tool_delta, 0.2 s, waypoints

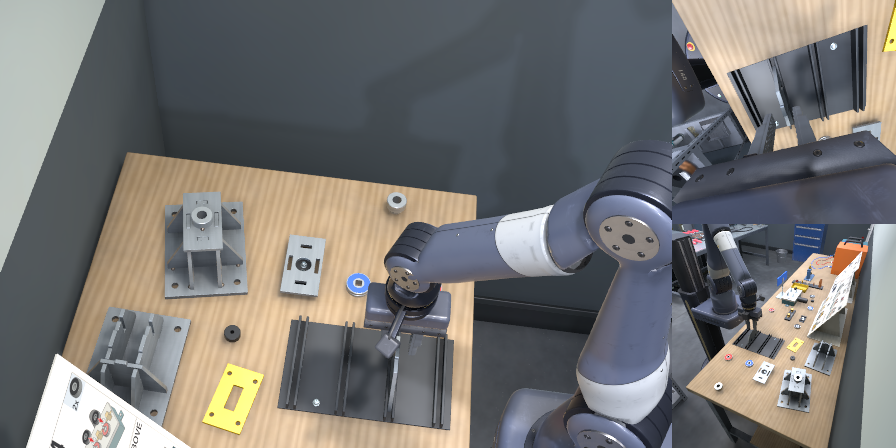R 158 1169 629, 0 100 0, -99 0 11, 28. Base. Camera 2092, 5 81 58, 100 -6 0

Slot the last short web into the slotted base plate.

R500500524500500500500 B500500500
